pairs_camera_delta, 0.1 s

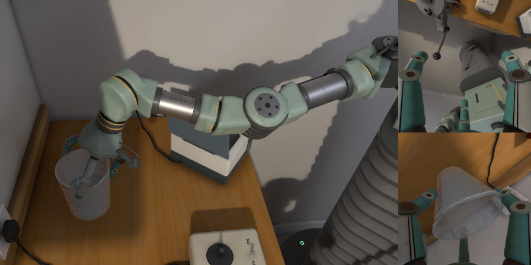R -259 96 792, -47 74 48, -75 -5 -66, 108, tips 0 -63 147, 54 29 146, -54 29 146. L 411 -2 455, -7 72 69, -80 -45 40, 142, tips 0 82 147, 71 -41 147, -71 -41 147. Camera 786, 7 -72 -69

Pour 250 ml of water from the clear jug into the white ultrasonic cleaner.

R: position x=+2 y=-7 z=-3 rotation rx=+0.4 ry=-0.3 rz=+0.4 grip=-15 thumb thumb_x=+0 thumb_y=+26 thumb_z=-1 index index_x=-41 index_y=-20 index_z=-7 middle middle_x=+41 middle_y=-18 middle_z=-7 | L: position x=+1 y=+0 z=+0 rotation rx=+0.0 ry=-0.1 rz=+0.1
